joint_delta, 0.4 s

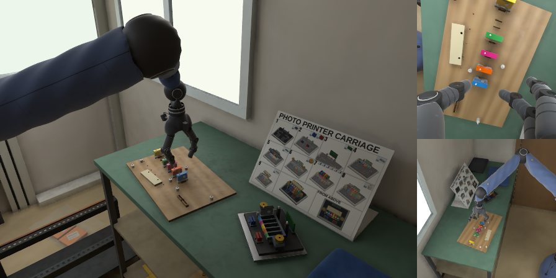R joints 41 120 -64 101 -67 17 151, 286 -932 112, 0 -2 -100, 33 -94 2, 83, tips 0 -42 177, 15 90 178, -15 37 178. Torso joints 626. Base. Camera -691 -567 736, 79 -39 -47, -45 -89 -1

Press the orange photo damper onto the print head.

R489464514501501477515500t500500500i500500500m500501501 B500500500
